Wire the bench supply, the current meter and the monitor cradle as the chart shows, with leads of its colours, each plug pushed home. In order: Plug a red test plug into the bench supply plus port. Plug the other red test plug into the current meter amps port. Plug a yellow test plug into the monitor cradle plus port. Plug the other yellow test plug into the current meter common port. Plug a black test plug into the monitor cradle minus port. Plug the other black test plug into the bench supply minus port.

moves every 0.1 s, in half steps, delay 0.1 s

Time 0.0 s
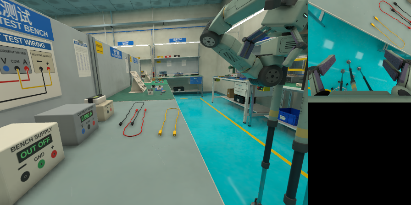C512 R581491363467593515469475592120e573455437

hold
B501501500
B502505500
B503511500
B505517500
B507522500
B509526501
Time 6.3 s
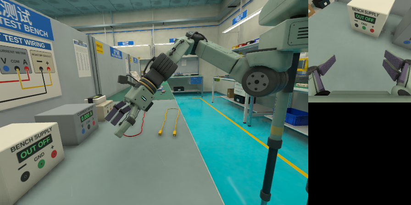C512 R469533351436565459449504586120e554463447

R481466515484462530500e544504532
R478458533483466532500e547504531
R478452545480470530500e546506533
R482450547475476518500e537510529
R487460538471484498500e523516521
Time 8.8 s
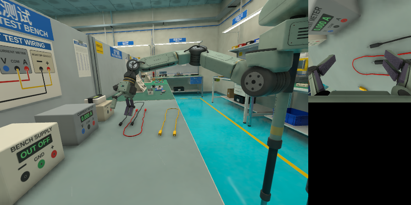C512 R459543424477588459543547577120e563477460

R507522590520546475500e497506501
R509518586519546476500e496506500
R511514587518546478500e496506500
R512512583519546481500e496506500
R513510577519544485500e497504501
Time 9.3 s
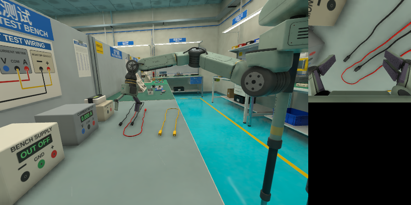C512 R462548448485597483580522555120e562480460

R514508571518542487500e497506501
R515504569518540487500e497508501
R516502565517538489500e496506500
R515500558515534492500e498500499
R515500553514532494500e498500499
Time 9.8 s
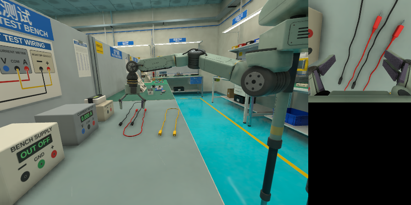C512 R467549466493600503597506525120e561481461

R513498548513530493500e498504499
R514498541512526495500e497506501
R512498533511522497500e499506502
R512498529511518497500
R507498524508514498500
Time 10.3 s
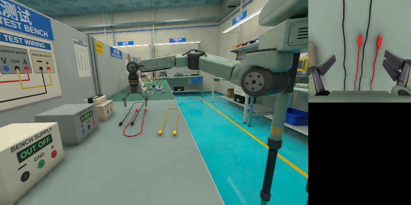C512 R470548477499599514600501502120e561482461

R506498519505512498500
R504500514503508499500
R503500506503504499500e501506503
hold
R500500500
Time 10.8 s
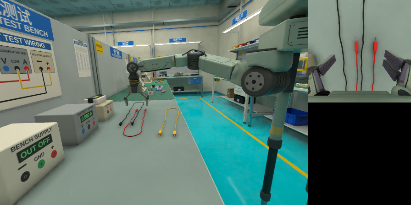C512 R471548480501598517600500495120e561482461

hold
hold
R500500500500500500460
R499502502500500500460
R496502503500500500460
R496502503500500500460
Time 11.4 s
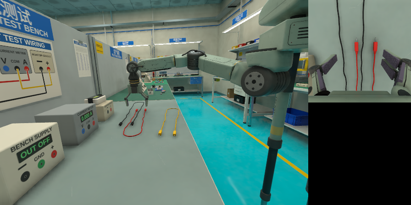C512 R471548480501598517600500495107e560483461

R496502503500500500460
R495504504500498500460
R495504504500498500460
R495502504500500500460
R495502504500500500460
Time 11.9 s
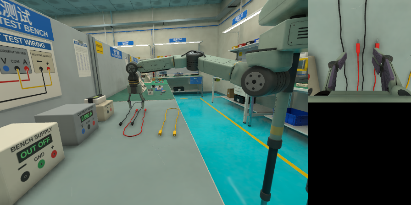C512 R470549481501598517600500496062e559484460

R495504504500498500462
R497504505
R497504505
R498504504
R499506502
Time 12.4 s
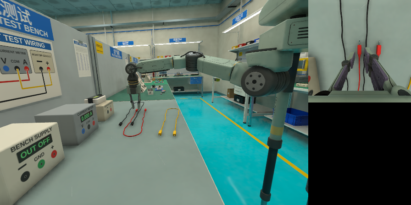C512 R469550482501599517600500497024e558485460

R499512502
R500518504
R500516504
R501510503
hold
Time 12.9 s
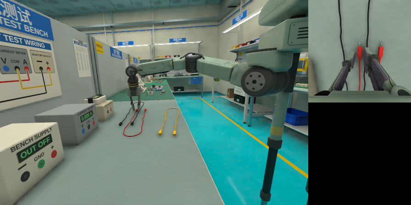C512 R469554483501599517600500497024e558486460

hold
hold
R500500500500500500476
hold
hold
hold
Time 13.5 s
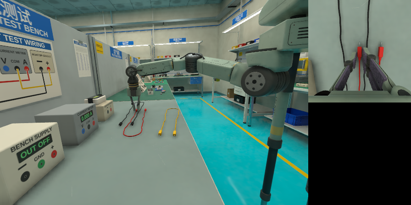C512 R469554483501598517600500497012e558486461

hold
hold
hold
hold
R500494500
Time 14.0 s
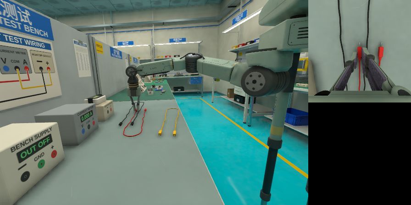C512 R469554483501598517600500497011e558486461

R498486499
R500470496500494500500
R501454489500486500500
R500438475500482500500
R498426456500476500500
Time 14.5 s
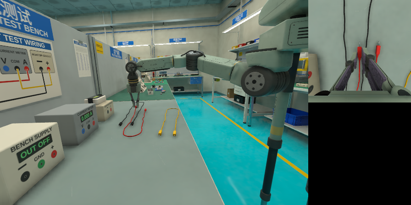C512 R469544480499598517600500505011e559482460

R498424436500474500500
R496430421500474500500e507480495
R497442412498474499500e500490496
R497452408498472499500
R496458405498472499500
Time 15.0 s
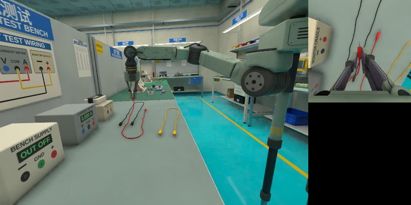C512 R468526459494598517595500530011e561474458

R494464400499472497500e481498488
R493472397500474500500e473510490
R493478399500474500500
R493480394498472499500
R493486394498474499500
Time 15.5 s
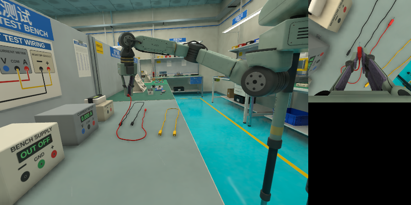C512 R466519431491598515585500553011e555473454

R490490395500474500500
R491494393500472500500
R492500396498474499500
R489504392498472499500
R488506394500472500500
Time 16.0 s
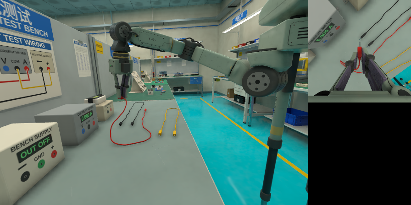C512 R463518403488599512569499573011e545471445

R488510394500472500500
R488516399499474502500
R485520399499474502500
R484524399500474500500
R484530399498474499500
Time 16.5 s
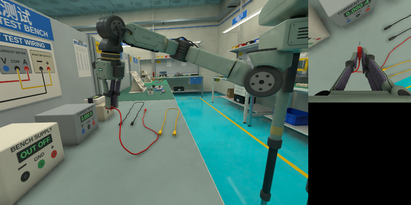C512 R459522375485598509548499587011e533473432

R481538399498472499500
R477544406499472502500
R476550413499472502500
R475556423499474502500
R473560440499474502500
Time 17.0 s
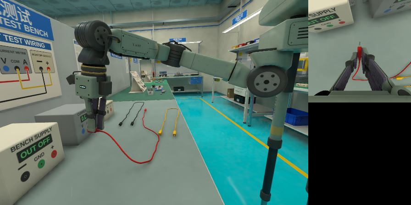C512 R453535350484599505524499597011e521480416

R472558458499474502500
R476546476499476502500
R481530492499482502500
R488516501500488500500
R496506500500494500500
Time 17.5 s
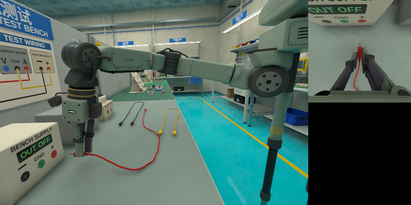C512 R448545344483599502506499600011e517487411

hold
hold
R499498502
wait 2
R499498502
hold
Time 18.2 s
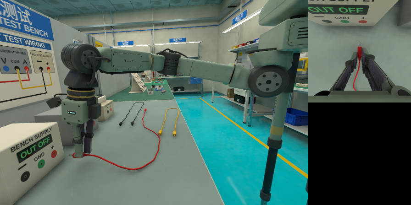C512 R447545344483598501505499600011e517487411

hold
hold
R489502503
R476502507
R468502508
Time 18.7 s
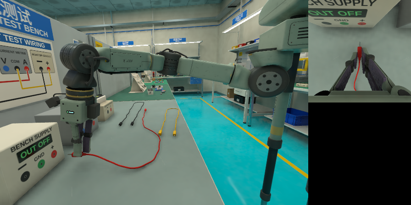C512 R445545345483599501505499600011e517488410

R467500507
R468500506
R467500503
R474500502
R484500501
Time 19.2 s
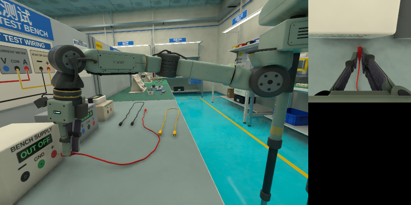C512 R436545346483599501505499600011e515490405

R488500501
R488500501
R486500501
R483500502
R479500500
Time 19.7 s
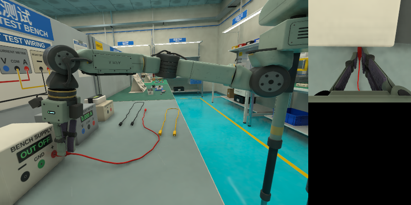C512 R433545347483599501505499600011e514490402

R481502501
R483502502
hold
R497502501
R504502500
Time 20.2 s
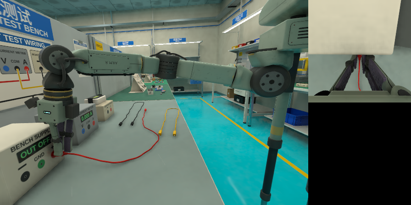C512 R432545347483599502505499600011e514491400

R504502500499500502500
R504500500
hold
hold
R504500500501500498513
hold
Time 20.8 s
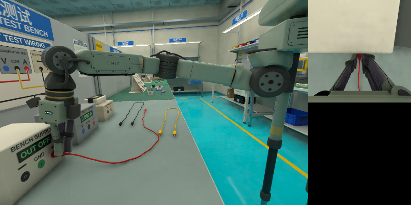C512 R432545347482598501505500600011e514490402

hold
hold
hold
hold
R500496500
R504488500
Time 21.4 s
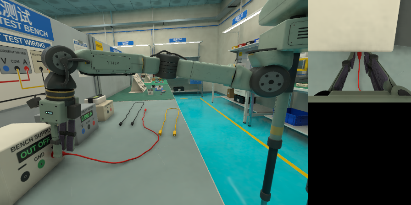C512 R432545347483598501505499600024e514490401

R513476509500502500500
R524466524
R535466546499510502500
R546472567499520502500e529480581
R548480584499528502500
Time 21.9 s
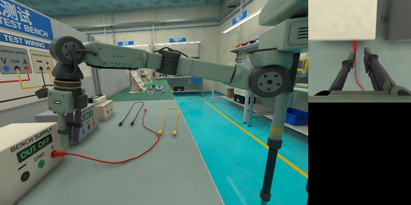C512 R438538354481598502511500599024e519485414

R548486593499532502500
R545492599501532503500
R544496600502532501500
R541498601502534501500
R540500600501534503500
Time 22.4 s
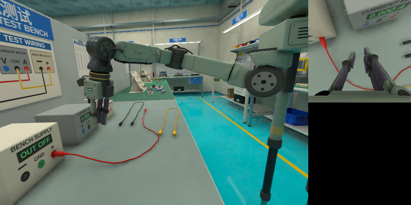C512 R451535379480598508538500592024e532480436

R540502605501534503500
R539502602502534501500
R536502603504534502500
R535504600504532502500
R536504603502532501500
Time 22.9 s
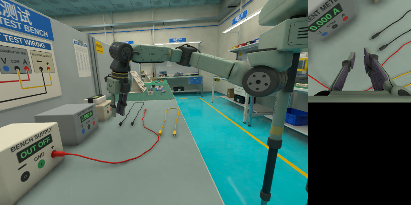C512 R462535406480597516565501576024e548477451

R535506605502534501500
R533506601504534500500
R534508602504534500500e548502530
R533506601504532502500e547504527
R530508602504532502500e546502524
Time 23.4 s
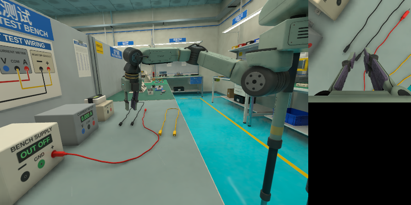C512 R471537434485596524586500552024e563477460

R531508600504532502500e540502519
R532510603504534500500
R530512602506534501500
R527512598506532501500
R527514591504532500500
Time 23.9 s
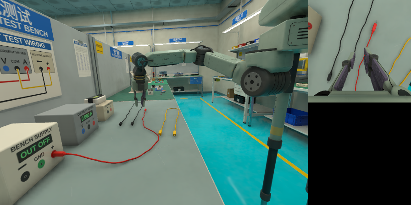C512 R480540461492595531597500524024e573478464

R521514577504534500500
R514514555504530500500
R507512533504522500500
R503508515503514499500
hold
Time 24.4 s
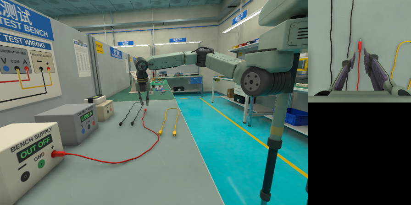C512 R484543477501594535600500498024e573479465

hold
hold
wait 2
R500502500
hold
hold
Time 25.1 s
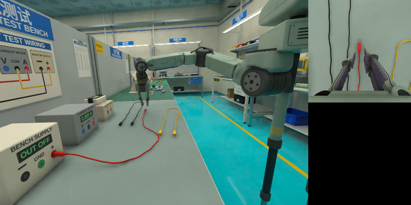C512 R484544477501594535600500497024e573479465

hold
R500512504
R499524511
R499534515
R498536517
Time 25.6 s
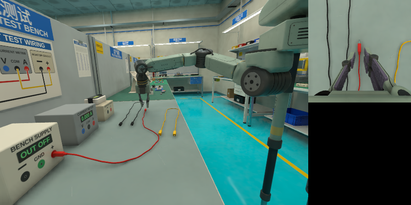C512 R484548479502594535600500497024e573481466

R500532513
R500524509
R502514505
R500508504
R499504502
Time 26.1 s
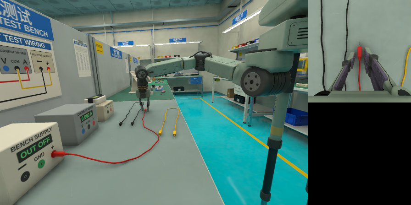C512 R484554482502594535600500497024e572484466

hold
hold
R500502500499500502476
hold
hold
hold
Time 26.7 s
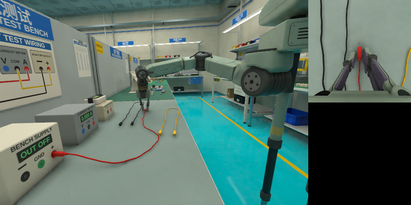C512 R484554482501594535600500497013e573485467

hold
R500500500
hold
hold
R500496500
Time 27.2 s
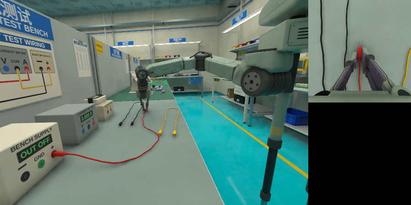C512 R484554482501594535600500497011e573485467

R500490500
R499476497500492500500
R498462490500482500500
R496452478500474500500
R489446460500468500500
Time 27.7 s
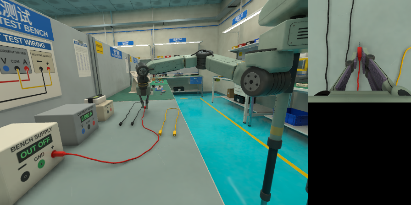C512 R483547479497594535600501508011e575481466

R483450441501464498500
R479458432501464498500
R477468424500464500500e492502498
R476476422500464500500e486522504
R475484423500464500500e479518500
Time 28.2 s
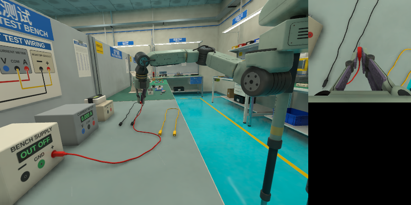C512 R478536461486593532591500541011e574479465

R470488421498462499500
R470492423500464500500
R470496421500464500500
R469498422500464500500
R467502421498462499500
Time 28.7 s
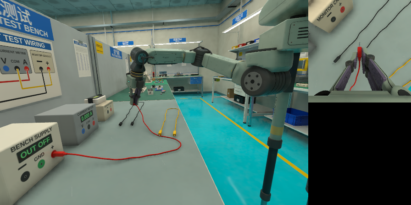C512 R470534440476594526572499569011e566479462

R466506423497464501500
R463508424499464502500
R462512426500464500500
R460516429500464500500
R458522435499464502500
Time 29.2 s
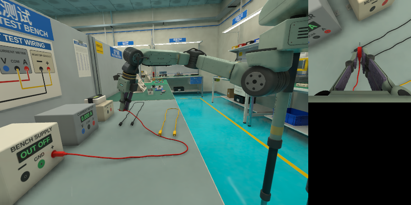C512 R459537420469594516544499590011e555483458

R455526440499464502500
R455528453500464500500
R458530469500462500500
R467526485499468502500
R479518493499476502500
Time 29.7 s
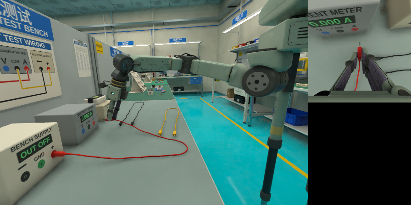C512 R448544409466594505513500599011e546490453

R488508501501484503500
hold
hold
R500500500
hold
R496500500
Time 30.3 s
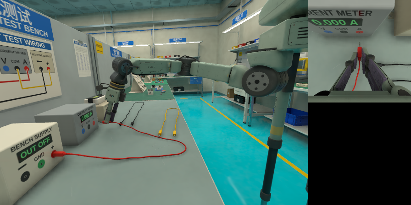C512 R446545409464593502505499600011e546491454

R486502501
R477502501
R473502499500498500500
R475500500
R481500501
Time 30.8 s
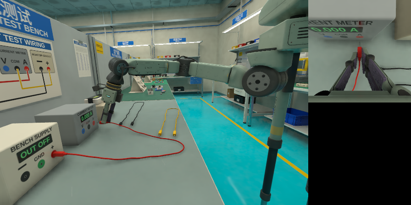C512 R442546409465594502505500600011e542492451

R486500501
R488500501
R487500500
R484500501
R481500501
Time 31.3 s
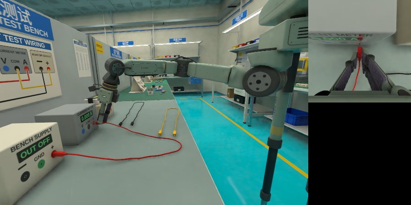C512 R438546409465594502505500600011e539493449

R481500501
R481500501
hold
R494500499
R500500500
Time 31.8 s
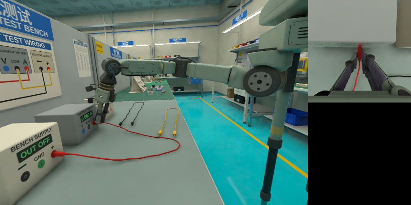C512 R436546409466594502505499600011e538493447

R503500499
R503500499
hold
hold
R503500499500500500513
hold
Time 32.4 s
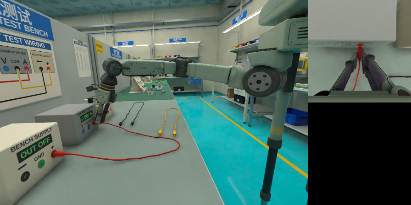C512 R436546409464593502505499600011e539493448

hold
hold
hold
hold
R502496501
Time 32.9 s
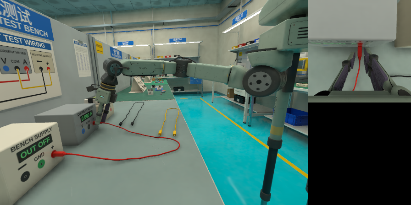C512 R436546409464593502505499600024e539493448

R503492499
R510484498
R519476499500498500500
R532472499500490500500
R547472497498478499500
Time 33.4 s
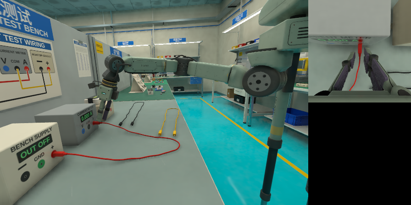C512 R441541409464593501502499600024e542490450

R556476496498470499500
R564480495500464500500
R565486493501462498500
R565492493499464497500
R565496493498464499500
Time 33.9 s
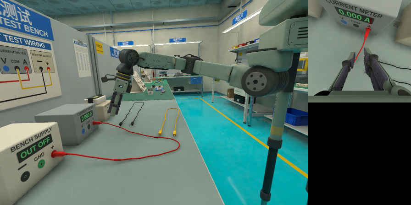C512 R457536407466593490471499596024e555490460

R566498492498464499500
R566500492499464497500e541524526
R566502492501464498500
R566504492500462500500
R566504490498462499500
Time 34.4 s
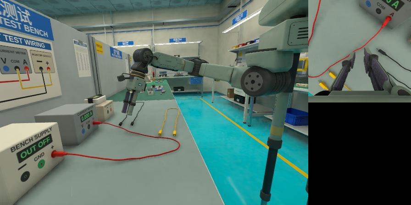C512 R475536405470593480441499580024e567495467

R565506489499464497500
R566510490499464497500
R566510492498464499500
R564510491498464499500
R560514489501464498500
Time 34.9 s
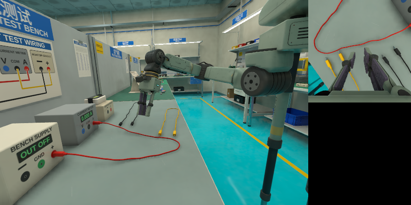C512 R493538402479593470417499556024e577502471

R559516486501464498500
R554516488499462497500
R544516489498462499500
R529516493500468500500
R514514494501476498500
